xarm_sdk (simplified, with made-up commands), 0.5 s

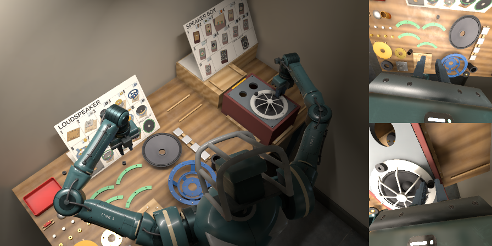R 568 -493 164, 0 -1 -100, 23 -97 1, 23. L 409 271 311, 1 0 -100, 26 -97 0, 26. Base. Camera -318 292 1430, 56 -19 -81, -33 -94 0
right.set_servo_cartesian([567.8, -492.6, 164.5, 179.5, 0.3, 13.2])
right.set_gripper_position(177)
left.set_servo_cartesian([409.5, 271.1, 310.5, 179.9, -0.4, 15.1])
left.set_gripper_position(199)
base.move(0.0, 0.0, 0.0)

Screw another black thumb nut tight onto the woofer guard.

right.set_servo_cartesian([567.8, -492.6, 164.5, 180.0, 0.5, 77.0])
left.set_servo_cartesian([409.5, 271.2, 310.5, 179.9, -0.4, 15.1])
base.move(0.0, 0.1, 0.0)
